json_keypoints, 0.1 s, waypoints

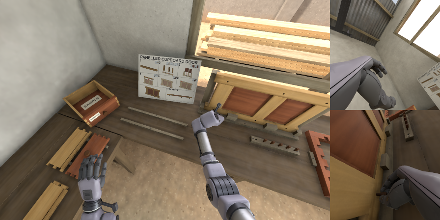R 707 -351 50, 86 -5 -51, -34 -79 -50, 6, tips 14 36 124, 21 57 124, 5 58 125, -12 43 56, -28 40 51. L 396 259 172, 98 0 -18, -18 0 -98, 62, tips 15 -8 124, 24 -85 125, 5 -86 125, -14 -86 122, -36 -86 109. Base. Head -3 54. Camera 232 -4 752, 59 -3 -81, -5 -100 0
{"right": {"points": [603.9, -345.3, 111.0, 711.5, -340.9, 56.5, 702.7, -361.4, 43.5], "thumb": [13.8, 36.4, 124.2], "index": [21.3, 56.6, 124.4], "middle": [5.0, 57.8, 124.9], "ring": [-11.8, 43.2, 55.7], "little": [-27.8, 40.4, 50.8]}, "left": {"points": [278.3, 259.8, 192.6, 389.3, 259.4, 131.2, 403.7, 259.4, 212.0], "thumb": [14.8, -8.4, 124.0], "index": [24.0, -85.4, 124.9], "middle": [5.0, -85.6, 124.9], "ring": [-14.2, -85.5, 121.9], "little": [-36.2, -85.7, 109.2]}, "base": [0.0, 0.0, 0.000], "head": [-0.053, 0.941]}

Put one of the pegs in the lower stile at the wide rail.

{"right": {"points": [611.8, -346.4, 112.1, 718.0, -345.4, 55.4, 710.9, -361.2, 45.4], "thumb": [17.1, 61.1, 114.3], "index": [20.4, 47.6, 121.1], "middle": [5.0, 43.8, 117.7], "ring": [-11.6, 43.3, 55.7], "little": [-27.5, 40.2, 51.2]}, "left": {"points": [279.2, 259.6, 191.8, 390.9, 259.2, 131.4, 404.4, 259.2, 212.8], "thumb": [14.7, -8.6, 124.0], "index": [24.3, -85.5, 125.0], "middle": [5.0, -85.9, 124.9], "ring": [-14.1, -85.5, 121.9], "little": [-35.9, -85.7, 109.3]}, "base": [-0.1, -0.5, 0.000], "head": [-0.056, 0.941]}
